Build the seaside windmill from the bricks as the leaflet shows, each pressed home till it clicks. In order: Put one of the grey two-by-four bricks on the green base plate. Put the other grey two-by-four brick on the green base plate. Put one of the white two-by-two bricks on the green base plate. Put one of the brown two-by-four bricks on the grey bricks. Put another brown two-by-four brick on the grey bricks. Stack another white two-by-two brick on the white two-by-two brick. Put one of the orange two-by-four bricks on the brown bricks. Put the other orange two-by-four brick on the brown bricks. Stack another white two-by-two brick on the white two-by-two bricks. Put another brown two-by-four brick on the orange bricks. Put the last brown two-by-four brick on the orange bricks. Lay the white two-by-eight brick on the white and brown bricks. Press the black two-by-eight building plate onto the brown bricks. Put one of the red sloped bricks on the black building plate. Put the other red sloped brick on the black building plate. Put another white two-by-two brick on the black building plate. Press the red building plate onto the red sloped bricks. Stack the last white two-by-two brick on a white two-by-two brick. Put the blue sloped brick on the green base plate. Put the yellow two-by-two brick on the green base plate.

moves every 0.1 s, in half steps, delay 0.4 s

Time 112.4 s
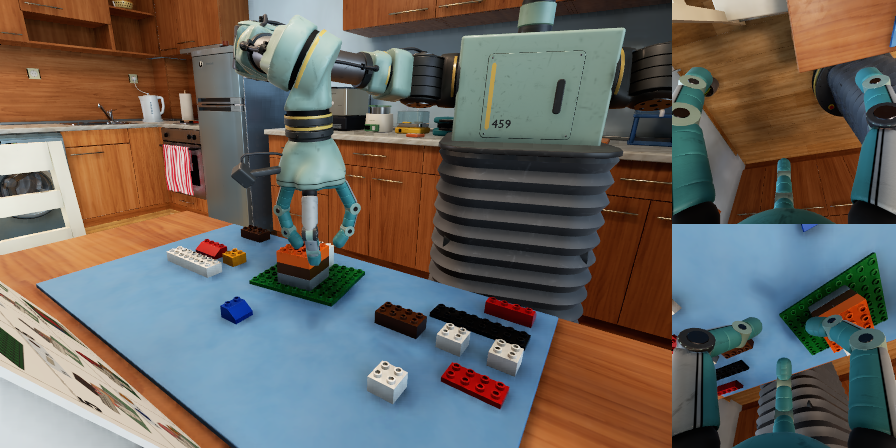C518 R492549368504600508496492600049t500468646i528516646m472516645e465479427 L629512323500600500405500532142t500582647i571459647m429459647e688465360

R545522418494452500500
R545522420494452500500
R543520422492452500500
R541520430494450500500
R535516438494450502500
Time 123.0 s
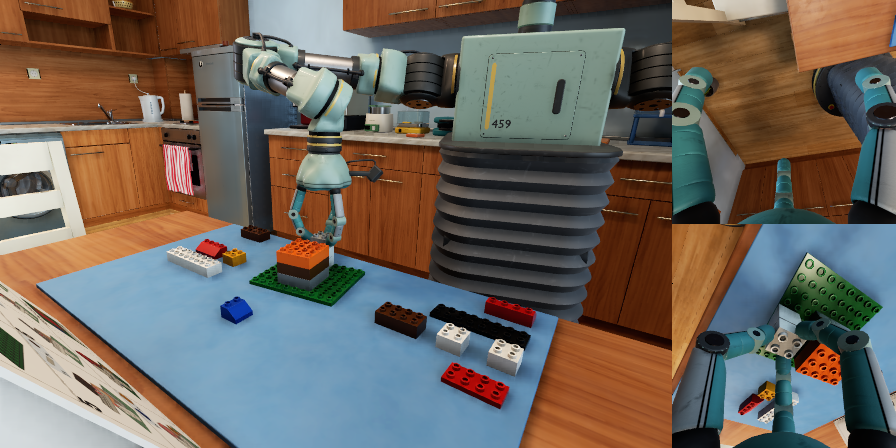C518 R490559408498600496454496411027t500481644i520510645m479511645e452480465 L629512324500600500405500532142t500582647i571459647m429459647e687465360

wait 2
R500504502
R500496504t500515493i477488488m523488488
R500494502t500505498i492496497m508496497
Rt500499500i500501500m499500500
Rt500498500i501501500m498501500
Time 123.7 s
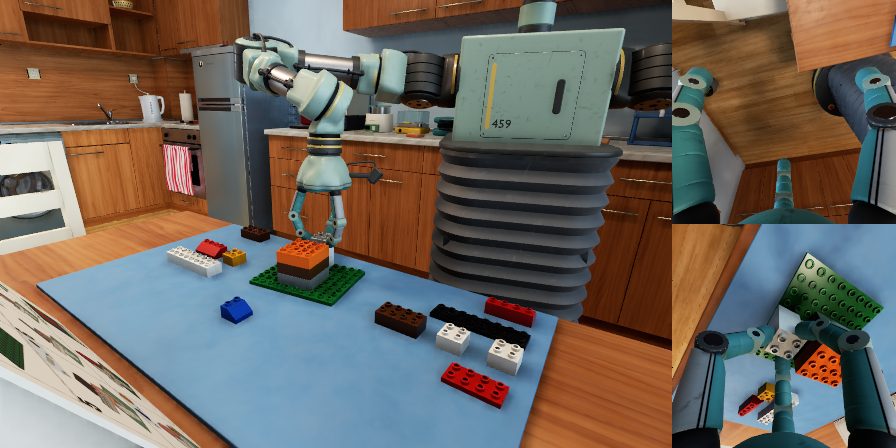C518 R490559408498600496454495411027t500481643i520510645m479510645e452480465 L629512324500600500405500532142t500582647i571459647m429459647e687466360

Rt500498500i502501500m498501500
Rt500497500i502502500m498502500
hold
R502498502
Rt500497501i502502500m499501500
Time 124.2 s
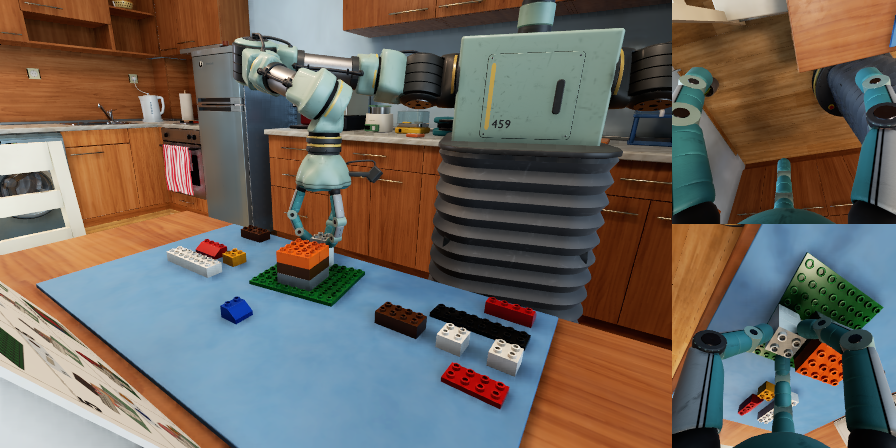C518 R490558408498600496454496411033t500478644i523511646m477511645e452480465 L629512324500600500405500532142t500582647i571459647m429459647e687465360

Rt500495502m498502501
Rt500494502i502502501m498502501
Ri502502501m498502501
Rt500497501
hold
hold
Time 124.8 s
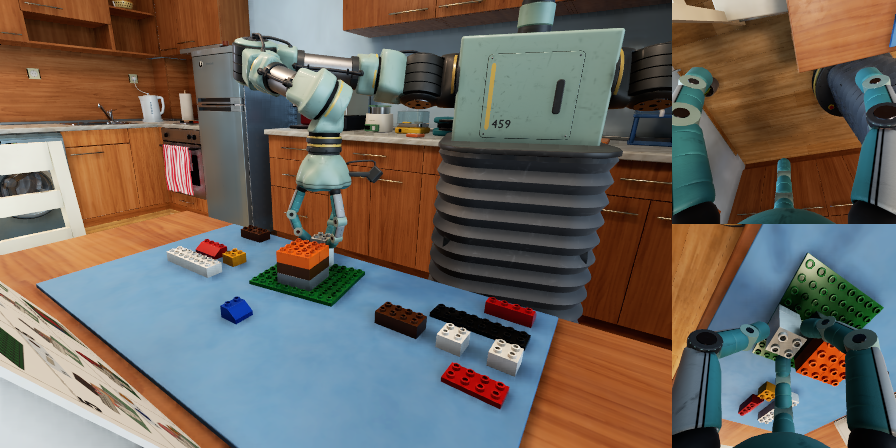C518 R490559408498600496454496411041t500473646i525514646m475514646e452480465 L628512324500600500405500532142t500582647i571459647m429459647e687465360

R500476502
R502454500
R512430486500502498500
R526428466502506498500t500496500i503502500m497503500
R547450436502508498500t500488500i511507500m489507500
R563484411504510500500t500481500i516510500m484510500
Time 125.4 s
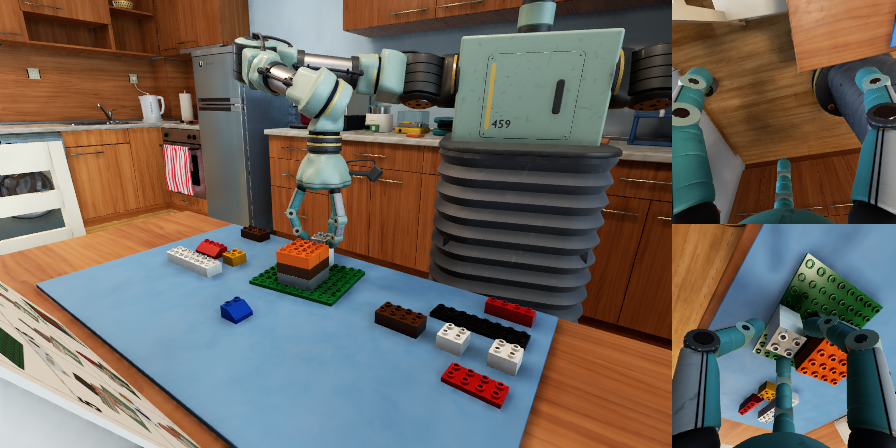C518 R490556408498600496454496411046t500469647i527515646m473515646e452479466 L628512324500600500405500532142t500582647i571459647m429459647e687465360

R575514395502508500500
R577532391502508500500
R577540393500508498500e553508359
R577542395500510498500e561518365
R573540397500510498500
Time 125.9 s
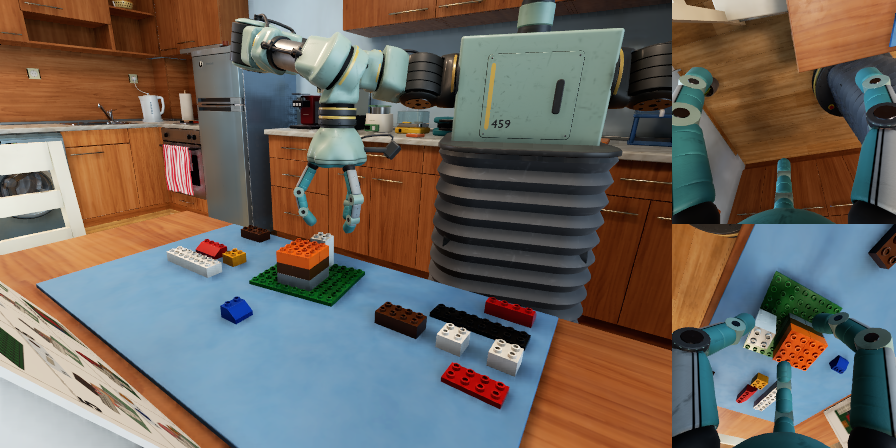C518 R499548395499600498449498414077t500453647i540523647m460523647e456473448 L628512324500600500405500532142t500582647i571459647m429459647e687465360

R569538405500510498500
R557530421500508498500
R545524440500508498500
R526512464
hold
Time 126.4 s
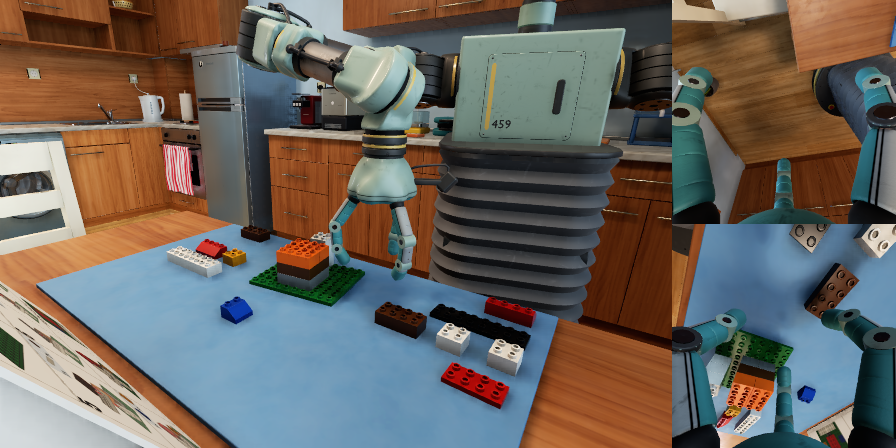C518 R515557373499600500444500417084t500450647i543525646m457525646e469476421 L629512324500600500405500532142t500582647i571459647m429459647e688465360

hold
hold
hold
hold
hold
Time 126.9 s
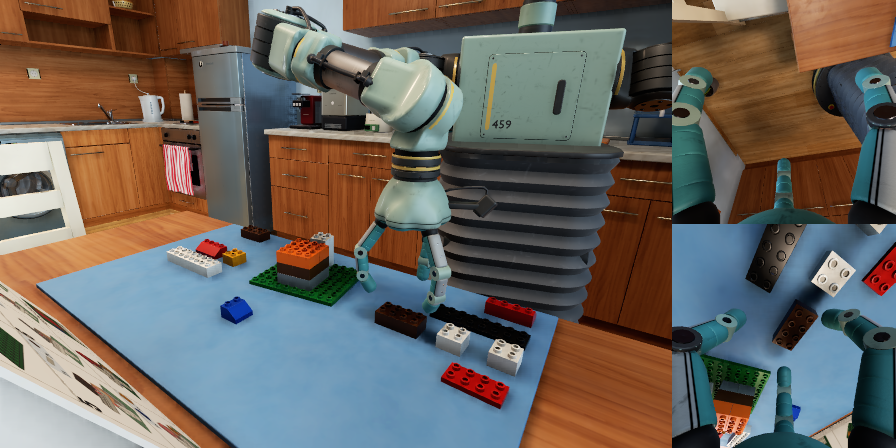C518 R521560364500600500441500419084t500450647i543525646m457525646e475479413 L629512323500600500405500532142t500582647i571459647m429459647e688465360

hold
R498498504
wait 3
R500498502
hold
hold
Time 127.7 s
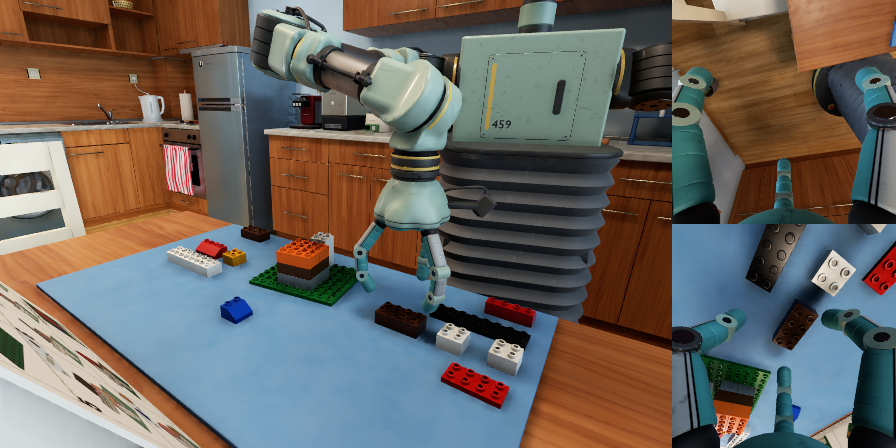C518 R521560365500600500441500419084t500450647i543525646m457525646e475479413 L629512324500600500405500532142t500582647i571459647m429459647e688465360

R502516502
R502534502
R502542502
R500538502
R500528502
R500520504
R500510502
R500504502
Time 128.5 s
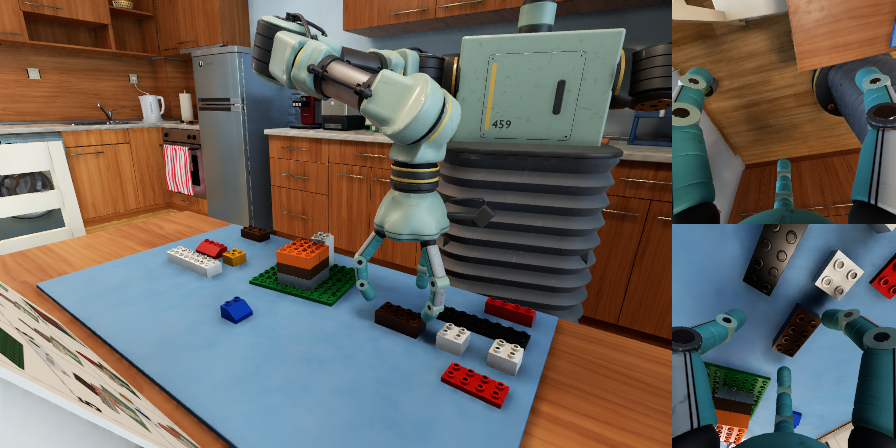C518 R521565365500600500441500419084t500450647i543525646m457525646e475482412 L629512324500600500405500532142t500582647i571459647m429459647e688465360

hold
hold
hold
Rt500508500i493496500m507496500
Rt500512500i490494500m510494500
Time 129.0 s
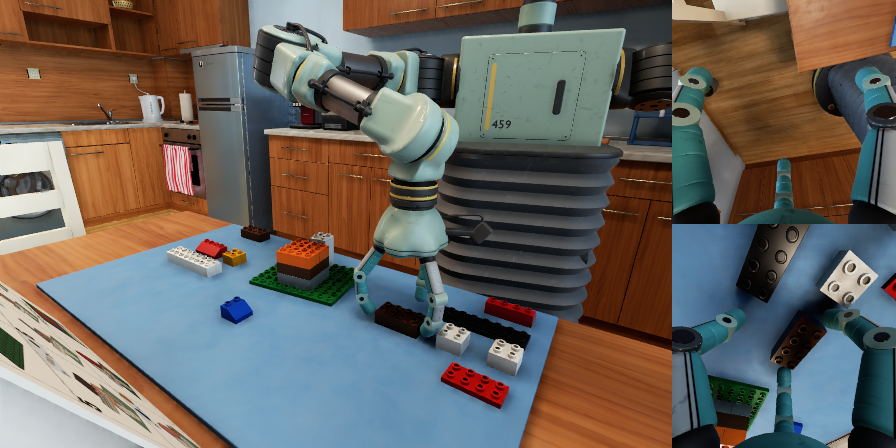C518 R521569364500600500441500419084t500450647i543525646m457525646e475485412 L629512324500600500405500532142t500582647i571459647m429459647e688465360

Rt500512500i490494500m510494500
Rt500512500i497498500m503498500
Rt500513500i501502500m499502500
Rt500502499i495499499m505499499
Rt500507497i483492496m517492496
Rt500514493i471484490m529484490
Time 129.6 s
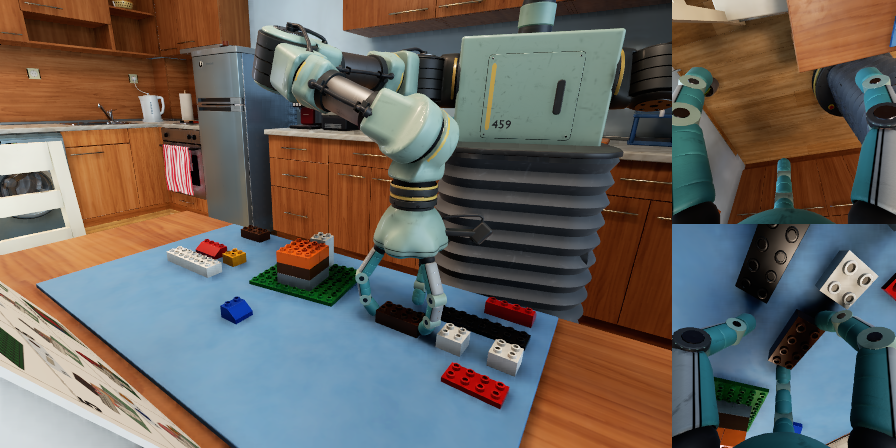C518 R521569364500600500441500419067t500463647i538520647m462520647e475485412 L629512324500600500405500532142t500582647i571459647m429459647e688465360

Rt500522490i464481484m536481484
hold
Rt500507497i465490486m535489486
Rt500505498m535490486
hold
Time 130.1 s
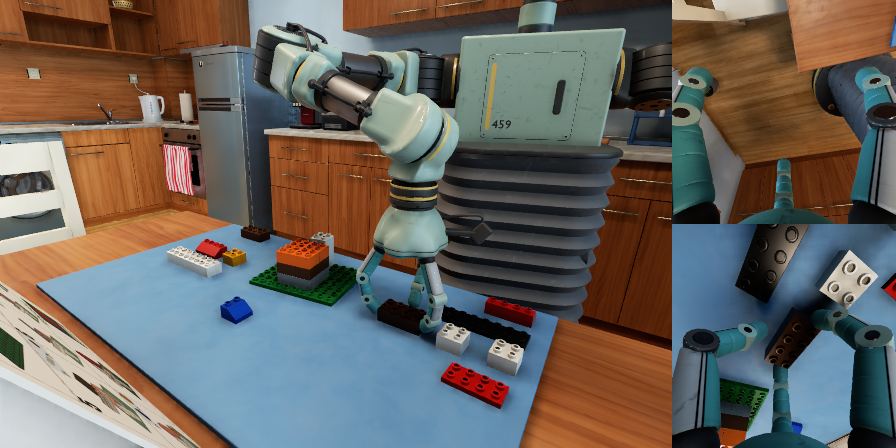C518 R521569364500600500441500419048t500481641i537511645m463512645e475485412 L629512324500600500405500532142t500582647i571459647m429459647e688465360

hold
R500488502t500506497
R500478502i465491486m536491486
R500464502
R498458504500502502500
R490456510500516502500
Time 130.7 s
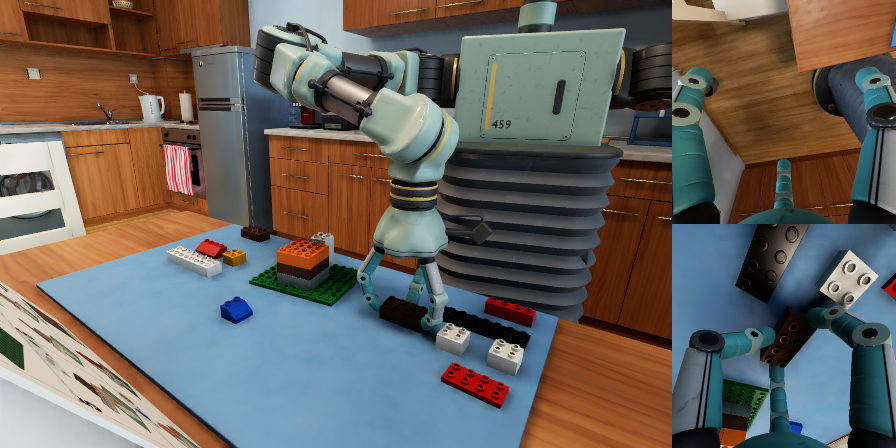C518 R521569364500600500441500419047t500482641i537511645m464511645e475485412 L629512324500600500405500532142t500582647i571459647m429459647e688465360

R482460518502530504500i464491486m536492486
R470466528502542504500
R462470534502548504500
R454474540500550504500
R450474540500550504500
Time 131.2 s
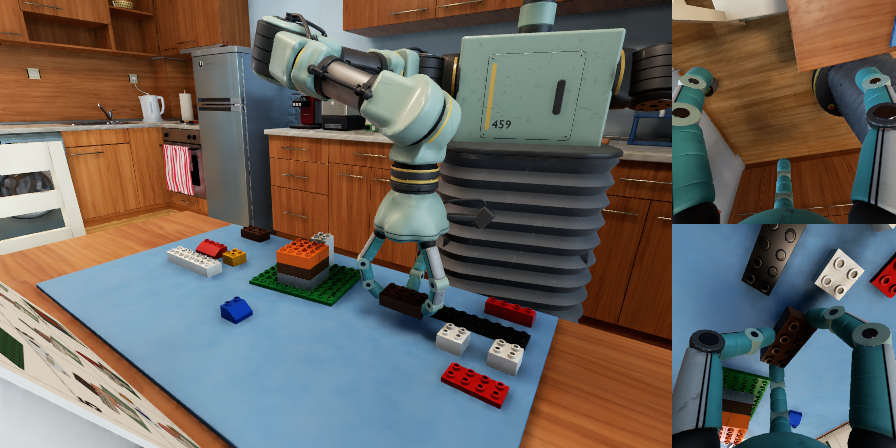C518 R520562365499600500438500422047t500482640i537511645m464511645e474480414 L629512324500600500405500532142t500582647i571459647m429459647e688465360

R450474542500548506500
R450474542502548506500
R450474544502548506500
R450474542500548506500
R450476544500548506500
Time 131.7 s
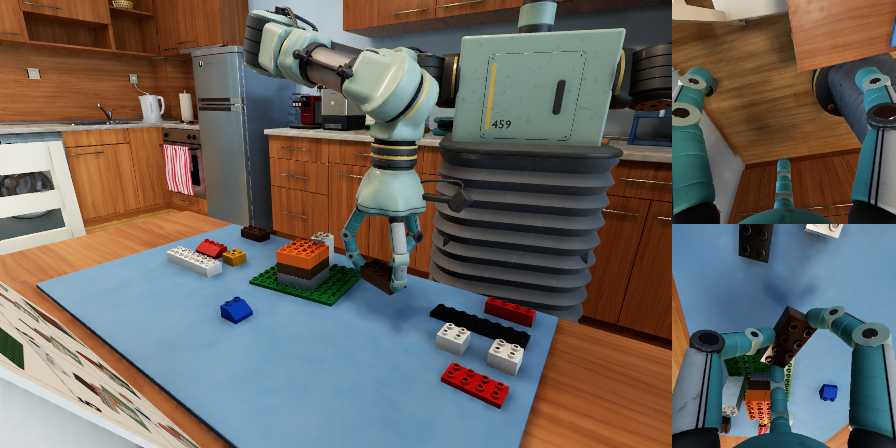C518 R513557371497600501417498445047t500482640i537511645m464511645e469477420 L629512324500600500405500532142t500582647i571459647m429459647e688465360

R450476542500548506500m537493486
R450476544500548506500
R452478542498548506500i464492486
R454480538498548508500t500505498
R460484536498548508500
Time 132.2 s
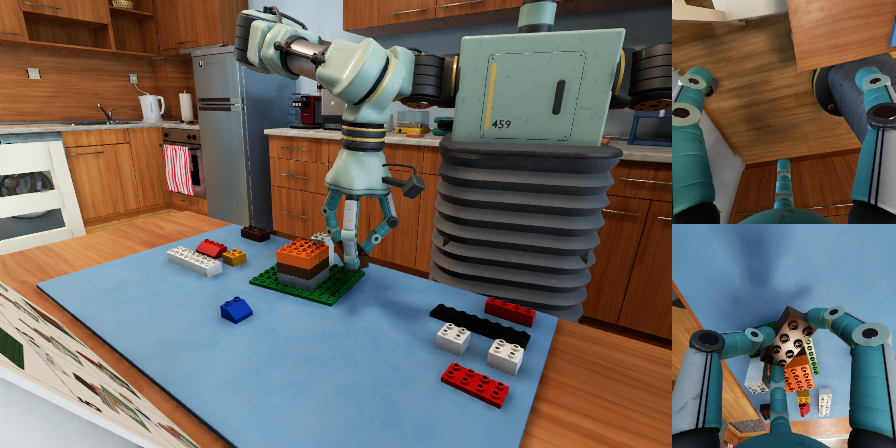C518 R501552380493600503402494480047t500482640i537511645m464511645e462475433 L629512324500600500405500532142t500582647i571459647m429459647e688465360

R464490532498548508500
R470494528498548508500
R478502520498548506500
R486508514498546506500
R494508508498532506500i463492486
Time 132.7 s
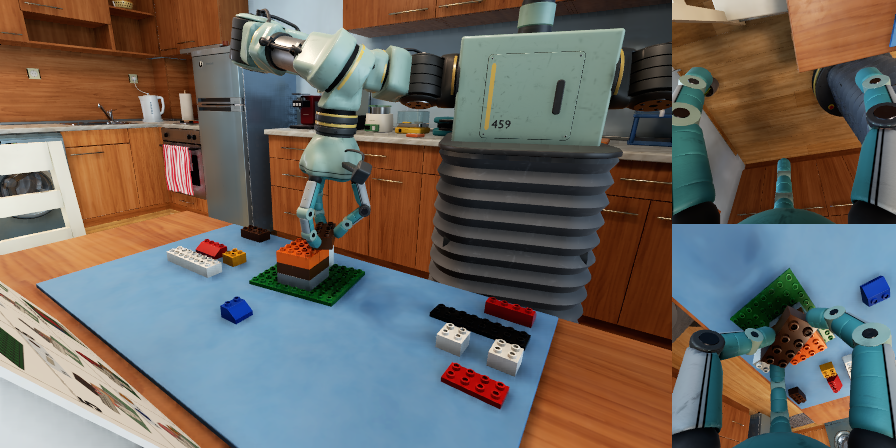C518 R492548387491599505401490511047t500482641i537511645m464511645e458474441 L629512324500600500405500532142t500582647i571459647m429459647e688465360

R498504504498518504500
hold
hold
Rm537493486
hold
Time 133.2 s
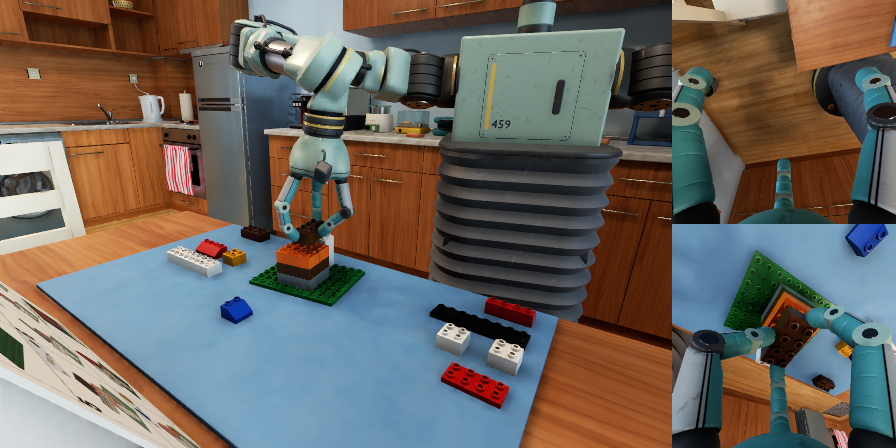C518 R487549391488599507411486544047t500482641i537511645m464511645e457476445 L628512324500600500405500532142t500582647i571459647m429459647e687465360

Ri463493486
hold
R502496502
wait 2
R504506500
R504514500498500498500
R504518500
R502514502
R500508502
R500504502m538494485
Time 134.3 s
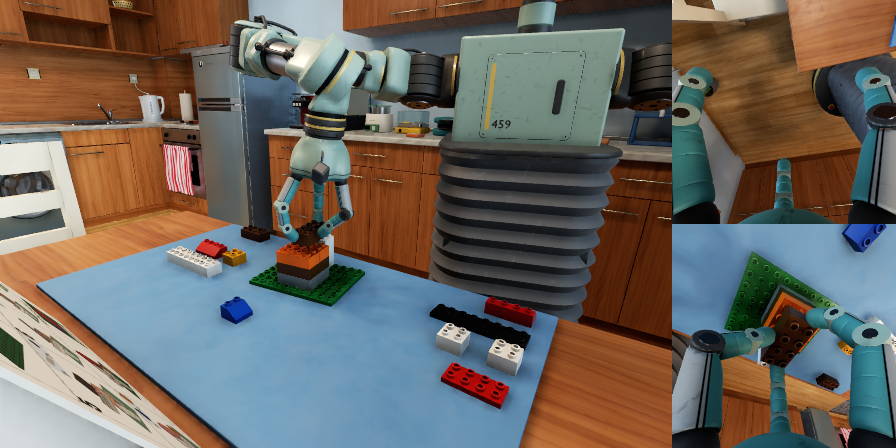C518 R487550391487599506412486545047t500482641i537511645m464511645e457477445 L629512324500600500405500532142t500582647i571459647m429459647e687465360

R500502502i462493485
hold
R502502502t500504498
hold
hold
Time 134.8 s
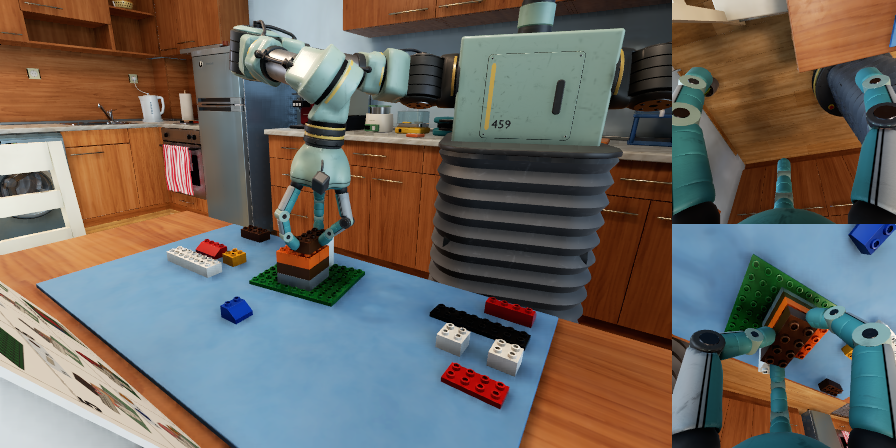C518 R487553391488599506412487545047t500482641i537511645m464512645e457478445 L629512324500600500405500532142t500582647i571459647m429459647e687465360

Ri463493486m537493486
hold
Rm537493485
Ri462493485m538493485
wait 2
R500494502t500504499i462494486
R500492502
R500492502500502500500m537493486
Rt500504498i462493485m537493485
R500498502i461493485
R500500502m538493485
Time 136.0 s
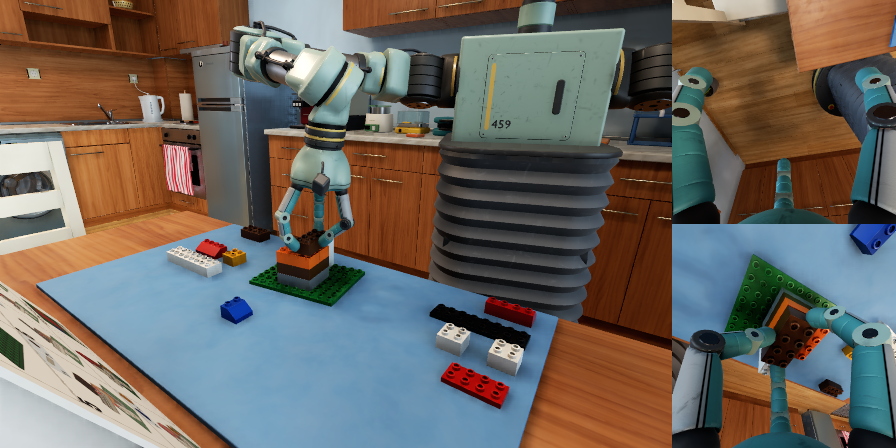C518 R487553391488599506412487545047t500482641i537511645m464512645e457478445 L629512324500600500405500532142t500582647i571459647m429459647e687465360

R500502502
Ri462494485
R502502502m537493485
hold
hold
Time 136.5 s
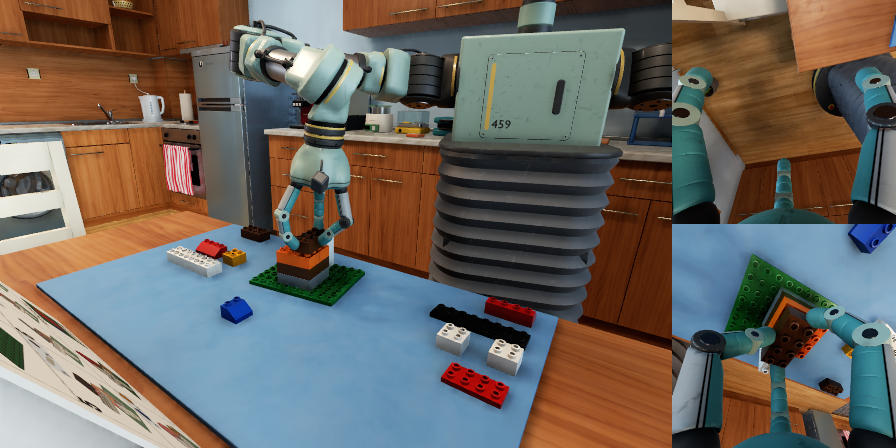C518 R487553391488599506412487546047t500482641i537511645m464512645e457478445 L629512324500600500405500532142t500582647i571459647m429459647e687465360

Rm538493485
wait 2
R500502502
R500506502
R500512502t500503499
R500516502m537493486
R500522502
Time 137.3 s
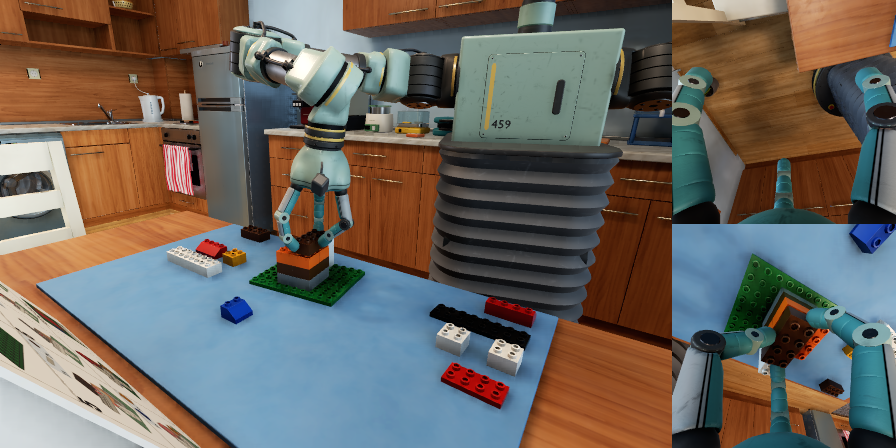C518 R487553391488599506412487546047t500482641i537512645m464512645e457478445 L629512324500600500405500532142t500582647i571459647m429459647e687465360

R500526504t500502499
R500532504t500505497i465489486m535489486
R500532504
R500532504i466489487
Rm534489488
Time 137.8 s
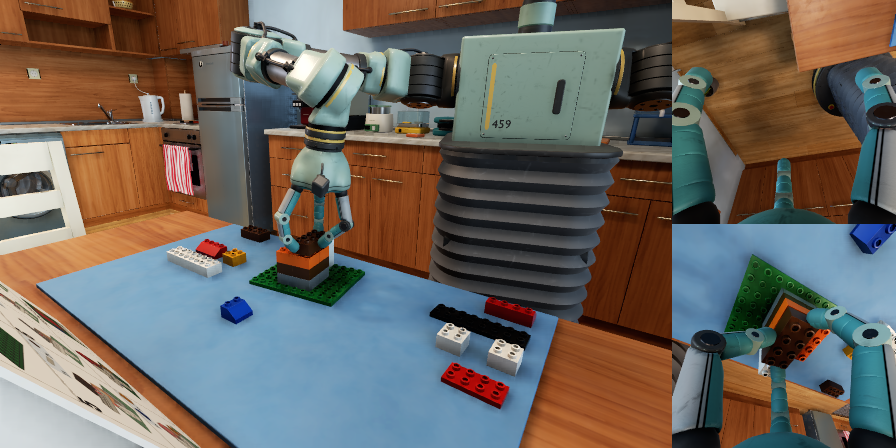C518 R487554391488599506412487546047t500483640i536512645m464513645e457479445 L629511324500600500405500532142t500582647i571459647m429459647e687466360

hold
hold
R498508504
R498496504t500503499i473492492m527492492
R498494504t500501500i490497499m510497499
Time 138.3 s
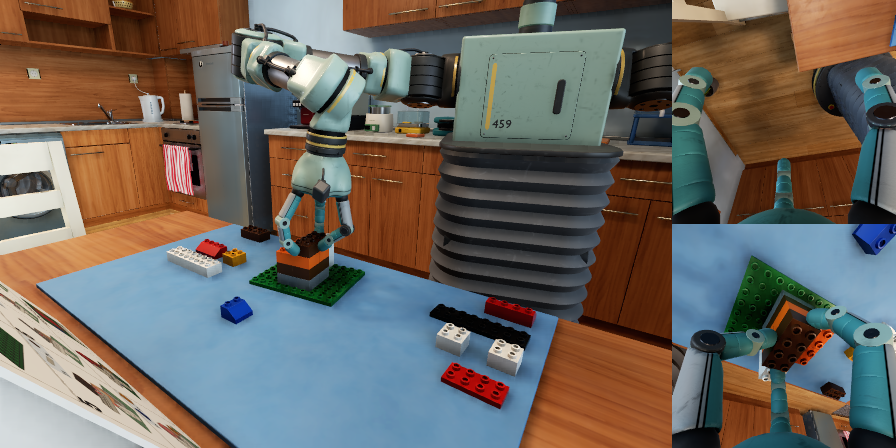C518 R487556391487599505412486546046t500484639i536512644m464512644e457480444 L629512324500600500405500532142t500582647i571459647m429459647e687466360

R500494504t500500499i500501500m500501500
Rt500499500i502501500m499502500
Rt500498500i502502500m498502500
Rt500496500i502502500m498502500
Rt500478505i510510501m491510501
Rt500474506i511514501m491512501
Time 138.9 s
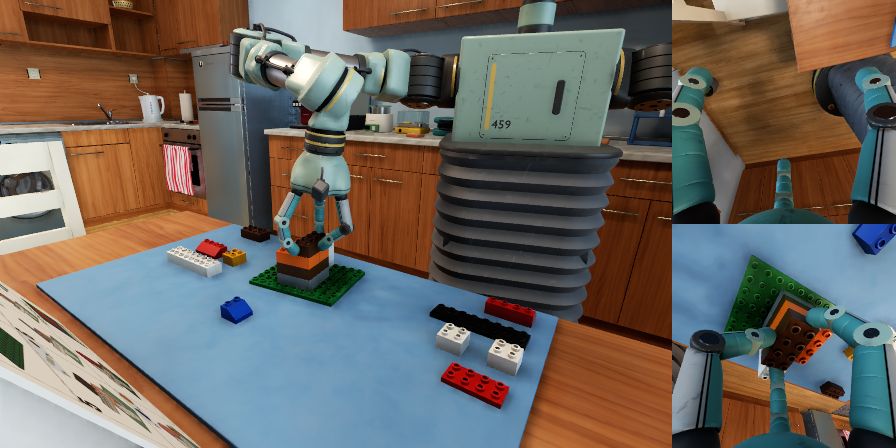C518 R487555391488599506412487546049t500482640i538512645m462512645e457479445 L628512323500600500405500532142t500582647i571459647m429459647e687466360

Rt500476505i507512501m495510501
Rt500486503i500506501m501505501
Rt500493501i495501501
hold
Rt500498500
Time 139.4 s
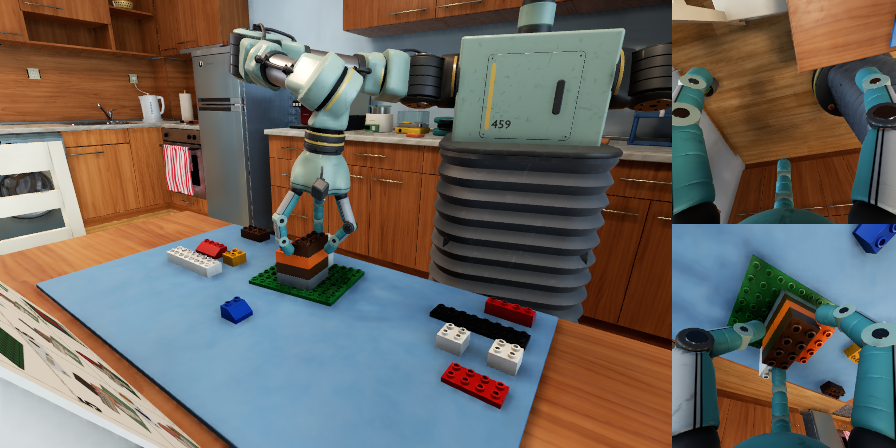C518 R487555391488599506412487546079t500461645i547522646m454522646e457479445 L629512324500600500405500532142t500582647i571459647m429459647e687465360

Rm501500500
hold
hold
R500476502
R500456502500502500500
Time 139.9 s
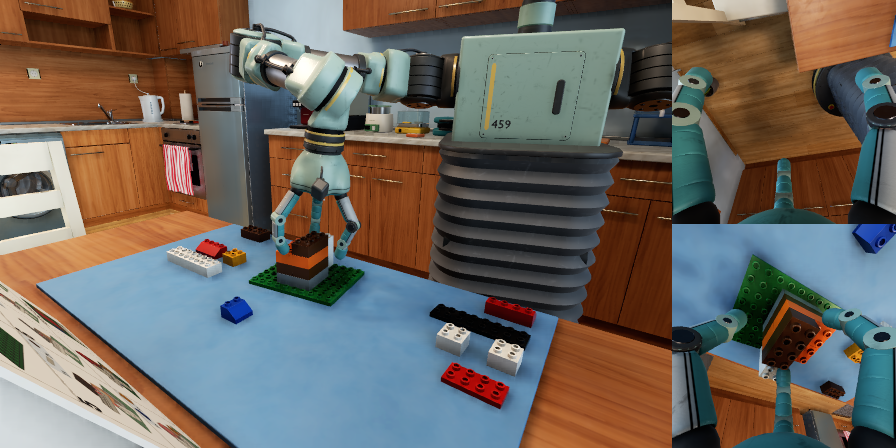C518 R487555391488599506412487546084t500450647i543525647m456525647e456479445 L629512324500600500405500532142t500582647i571459647m429459647e687465360

R498438504498516500500
R496438512496532500500
R484448528494544500500
R470464546492548500500
R457482562492548500500
R453498570494548500500
R453510570494550498500
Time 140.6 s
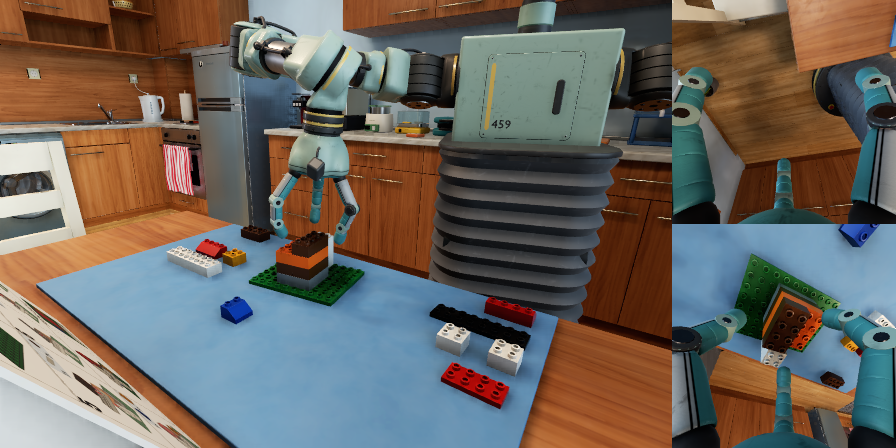C518 R487547391489599506416487552084t500450647i543525647m456525647e456476447 L629512324500600500405500532142t500582647i571459647m429459647e687465360

R453516570494550498500
R453522568494550498500
R453522568496548500500
R455524568496548500500
R455524568496548500500
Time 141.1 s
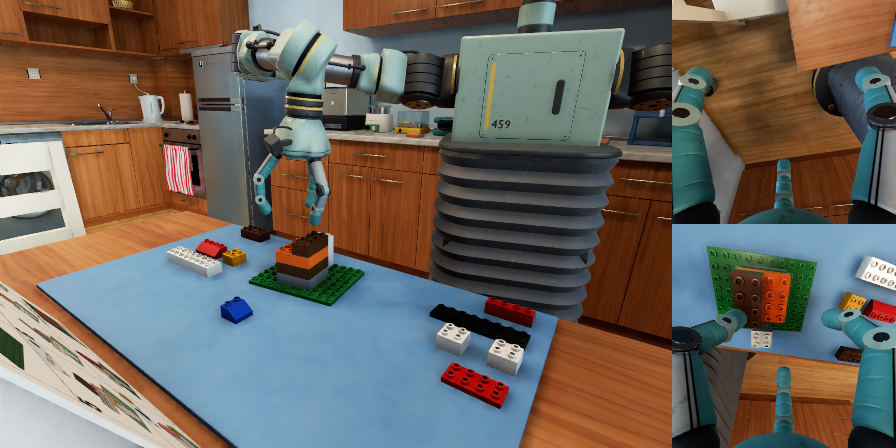C518 R478544404492600504442492581084t500450647i543525647m456525647e452479467 L628511324500600500405500532142t500582647i571459647m429459647e687465360

R455524568496550498500
R453522568496550498500
R453522568496550498500
R455524568496548498500
R455524568496548498500
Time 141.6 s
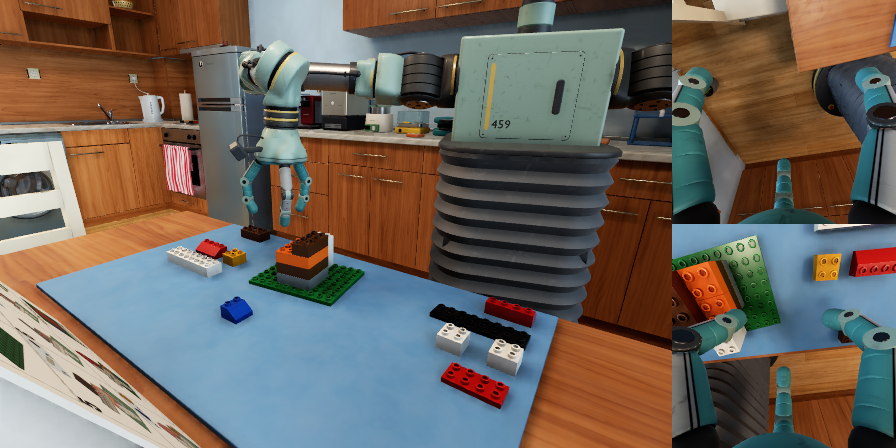C518 R469549416494600503470495595084t500450647i543525647m456525647e452485482 L628512324500600500405500532142t500582647i571459647m429459647e687465360

R455522568496548498500
R455520566496550500500
R459520562498550498500
R463518556498550498500e522520546
R468516548498548498500e518518536
